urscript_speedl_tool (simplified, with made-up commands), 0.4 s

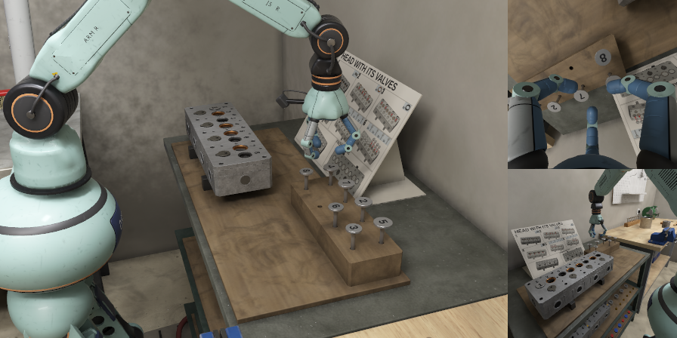R 132 510 1064, -1 100 1, 65 0 76, 46, tips 0 -31 133, 27 15 132, -27 16 133. Base. Camera 681, -2 45 89, 100 4 0

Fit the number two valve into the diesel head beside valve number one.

speedl(in_tool([-0.220, -0.071, 0.032, 0.00, 0.01, -0.03]), a=5)
rq_move(173)
set_thumb([0.000, 0.000, 0.000])
set_index([0.000, 0.000, 0.000])
set_middle([0.000, 0.000, 0.000])
set_base([0.000, 0.000, 0.000])
